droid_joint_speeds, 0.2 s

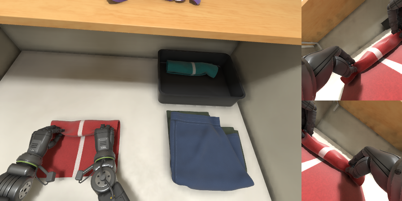R joints -4 12 -39 90 -75 -24 92, 468 -25 35, 60 21 -78, 77 12 63, 0, tips 14 28 104, 18 40 105, 4 41 106, -11 40 102, -23 41 92. L joints -19 -2 -6 96 -14 -1 15, 457 130 35, 62 -12 -77, -78 1 -63, 0, tips 13 -30 103, 19 -43 106, 2 -42 107, -11 -40 102, -24 -41 92. Torso joints 841. Base. Camera 281 -183 590, 52 -5 -85, 2 -100 7

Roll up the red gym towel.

[0.31, 0.35, -0.40, 0.39, 1.82, -0.67, -1.23, 0.72, -0.017, -0.183, 0.067, 0.009, 0.152, 0.039, -0.001, 0.109, 0.019, -0.001, 0.080, 0.000, 0.007, 0.092, 0.000, 0.06, 0.27, -0.23, 0.40, 0.23, -1.11, 0.05, 0.71, -0.017, 0.185, 0.067, 0.014, -0.153, 0.041, -0.007, -0.117, 0.015, -0.006, -0.088, 0.003, 0.004, -0.085, 0.001, 0.000, 0.000, 0.000, 0.00]
